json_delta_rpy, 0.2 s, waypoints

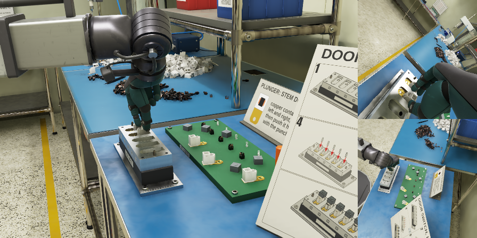R 607 -55 85, 12 2 -99, -6 100 2, 18, tips 15 31 122, 23 64 123, 6 64 123, -8 29 72, -18 30 65. Base. Camera 420 -818 368, 31 89 -34, 94 -34 -4

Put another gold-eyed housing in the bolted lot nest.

{"arm": {"position": {"x": 7.6, "y": 0.1, "z": 9.3}, "rotation": {"roll": -0.3, "pitch": 0.0, "yaw": -9.2}, "grip": 0.25, "thumb": {"thumb_x": 0.0, "thumb_y": -3.0, "thumb_z": 0.0}, "index": {"index_x": 0.0, "index_y": 3.0, "index_z": 0.0}, "middle": {"middle_x": 0.0, "middle_y": 3.5, "middle_z": 0.0}, "ring": {"ring_x": 0.0, "ring_y": 1.1, "ring_z": 3.0}, "little": {"little_x": 0.3, "little_y": 0.3, "little_z": 2.8}}}
